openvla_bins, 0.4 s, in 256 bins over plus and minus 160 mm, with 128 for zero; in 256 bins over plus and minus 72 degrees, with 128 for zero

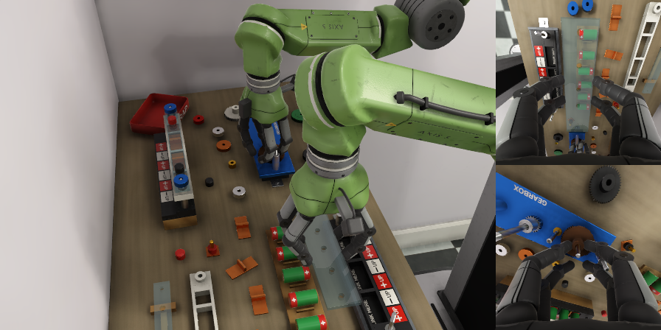R 33 -30 987, 3 75 66, 62 50 -61, 15, tips 18 -16 146, 18 15 147, -18 14 147, -18 -14 147. L 104 109 680, 4 75 66, -98 14 -10, 38, tips 18 27 146, 18 -27 146, -18 -27 146, -18 27 146. Base. Camera 683, -3 -75 -66

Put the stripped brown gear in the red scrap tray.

128 128 128 128 128 128 33 128 126 128 128 131 128 128 124 128 128 132 128 128 128 128 128 128 128 49 128 128 128 128 128 128 128 128 128 128 128 128 128 128 128
